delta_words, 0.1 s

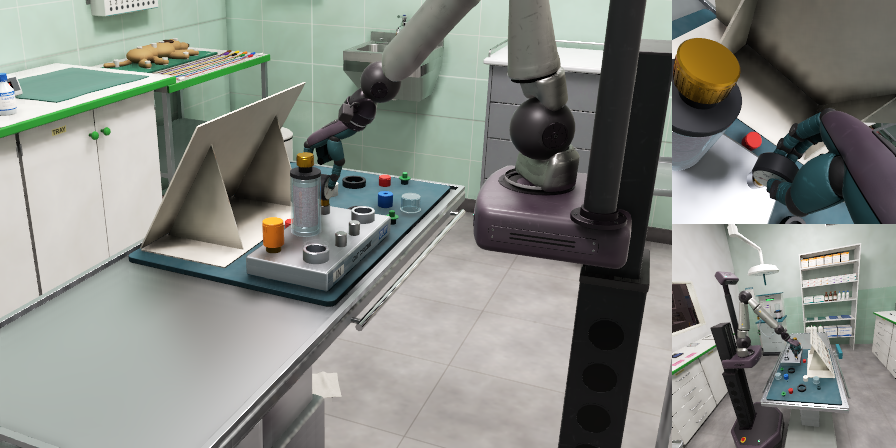R -21 514 1506, 2 100 1, -91 1 41, 16, tips 16 31 124, 23 63 125, 6 62 125, -10 43 56, -22 41 51. Base. Camera 635, 0 37 93, 100 0 0

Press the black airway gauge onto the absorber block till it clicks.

R down 8 tipaway 0 close 15t503525490i498488496m499488494r500499500l500500500 B500500500
